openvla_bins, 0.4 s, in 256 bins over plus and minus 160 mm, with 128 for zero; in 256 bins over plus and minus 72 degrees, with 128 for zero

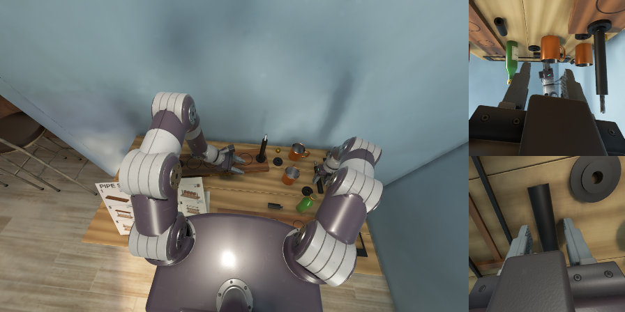R 470 141 941, -2 66 75, -100 -8 5, 48. L 31 51 807, 75 34 56, 9 -91 41, 46. Base. Camera 891, 0 -54 -84

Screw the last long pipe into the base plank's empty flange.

127 132 133 128 128 128 130 128 128 128 128 128 128 125 128 128 128
